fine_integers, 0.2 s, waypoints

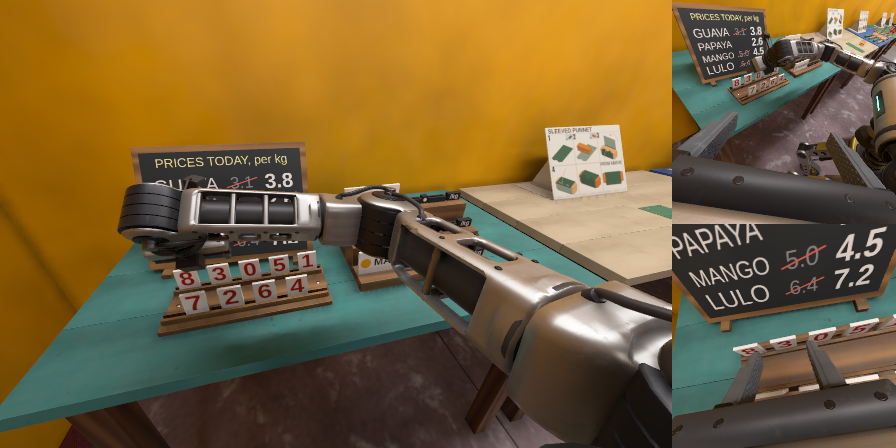R 583 -60 131, 63 -21 -75, -32 -95 0, 55. L 313 310 355, 27 -84 -48, -94 -33 4, 110. Head -33 29. Camera 116 -49 420, 73 -48 -49, -55 -84 0
58349,-6012,13071,27967,-4601,10585,5457,31327,30986,35484,18633,-12968,10769,11000,-5800,5067

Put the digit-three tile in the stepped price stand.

59429,-6012,12473,27987,-4629,10570,5457,31309,30937,35502,18625,-12976,10768,11000,-5796,5065
